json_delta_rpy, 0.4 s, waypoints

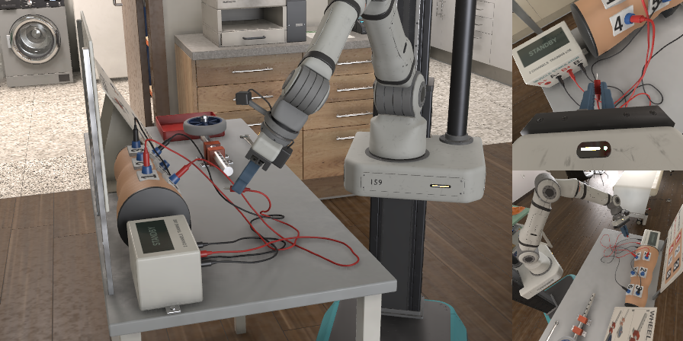R 645 -258 152, 4 -56 -83, -100 -6 0, 11. Base. Camera 1863 97 624, -91 -24 -33, -25 97 -3

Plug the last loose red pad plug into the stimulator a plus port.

{"arm": {"position": {"x": 126.3, "y": 23.9, "z": -82.8}, "rotation": {"roll": -0.1, "pitch": -0.3, "yaw": 24.4}, "grip": 0.00}, "base": {"forward": 0.1, "left": 0.0, "turn_left": 0.0}}
